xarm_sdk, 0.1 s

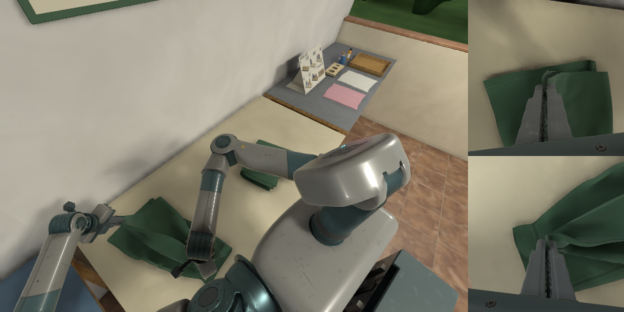R 267 188 83, 7 2 -100, 99 -10 6, 3. L 614 360 103, 29 -35 -89, 25 -87 42, 4. Base. Camera 58 263 955, 48 -45 -75, -64 -77 5
right.set_servo_cartesian([267.3, 187.7, 83.1, 176.3, -1.3, 84.5])
right.set_gripper_position(22)
left.set_servo_cartesian([614.5, 360.2, 103.0, 154.6, -9.5, 20.2])
left.set_gripper_position(29)
base.move(0.0, 0.0, 0.0)

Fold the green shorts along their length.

right.set_servo_cartesian([267.0, 186.0, 84.2, 176.4, -1.3, 84.6])
right.set_gripper_position(0)
left.set_servo_cartesian([614.9, 358.7, 103.6, 154.6, -9.5, 20.2])
left.set_gripper_position(40)
